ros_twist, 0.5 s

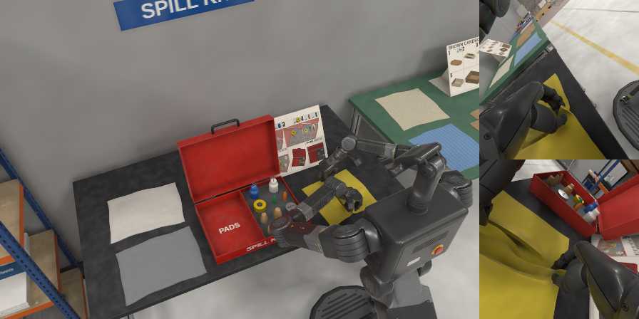R 527 -85 17, 0 0 -100, 6 100 0, 4, tips 15 36 123, 24 51 126, 6 59 124, -10 43 56, -22 42 51. L 331 -83 16, 1 -1 -100, 5 100 -1, 5, tips 16 -35 124, 24 -62 124, 8 -49 126, -10 -42 56, -22 -42 51. Base. Camera -475 782 1484, 65 -27 -71, -43 -90 -5

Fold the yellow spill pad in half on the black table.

right_twist: {linear: {x: 0.002, y: 0.001, z: 0.038}, angular: {x: 0.00, y: 0.00, z: 0.00}}
right_gripper: {position: 0.000}
right_thumb: {thumb_x: 0.000, thumb_y: 0.000, thumb_z: 0.000}
right_index: {index_x: 0.000, index_y: 0.000, index_z: 0.000}
right_middle: {middle_x: 0.000, middle_y: 0.000, middle_z: 0.000}
right_ring: {ring_x: 0.000, ring_y: 0.000, ring_z: 0.000}
right_little: {little_x: 0.000, little_y: 0.000, little_z: 0.000}
left_twist: {linear: {x: 0.000, y: 0.002, z: 0.040}, angular: {x: 0.00, y: 0.00, z: 0.00}}
left_gripper: {position: 0.000}
left_thumb: {thumb_x: 0.002, thumb_y: -0.002, thumb_z: -0.001}
left_index: {index_x: 0.000, index_y: 0.000, index_z: 0.000}
left_middle: {middle_x: 0.000, middle_y: 0.000, middle_z: 0.000}
left_ring: {ring_x: 0.000, ring_y: 0.000, ring_z: 0.000}
left_little: {little_x: 0.000, little_y: 0.000, little_z: 0.000}
cmd_vel: {linear: {x: 0.000, y: 0.000}, angular: {z: 0.000}}
